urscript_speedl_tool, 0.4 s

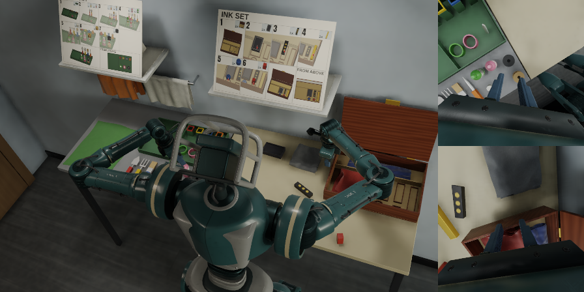R 238 1414 1108, 4 99 10, 46 -11 88, 35. L -354 1331 1114, 25 97 4, 37 -5 -93, 31. Base. Camera 1512, -11 75 65, 99 15 0

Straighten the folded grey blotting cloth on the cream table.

speedl(in_tool([0.154, -0.031, 0.033, -0.02, 0.02, 0.06]), a=5) # right
rq_move(175) # right
speedl(in_tool([0.000, 0.000, 0.000, 0.00, 0.00, 0.00]), a=5) # left
rq_move(184) # left
set_base([0.000, 0.000, 0.000])
